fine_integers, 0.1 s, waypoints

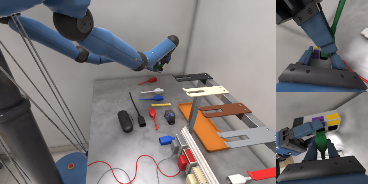R 707 -222 957, 11 44 -89, 46 -82 -35, 34. L 742 -194 940, 63 -60 -48, -61 0 -79, 59. Base. Camera -264 -654 1441, 71 43 -56, 53 -85 1
70730,-22174,95686,-26398,-6050,-3000,3378,74169,-19440,94047,-14854,20765,-14776,5928,0,0,0

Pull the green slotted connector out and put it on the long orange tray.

70290,-22572,96054,-26409,-6075,-2971,132,74131,-19433,94099,-14889,20757,-14830,4931,8,-7,5
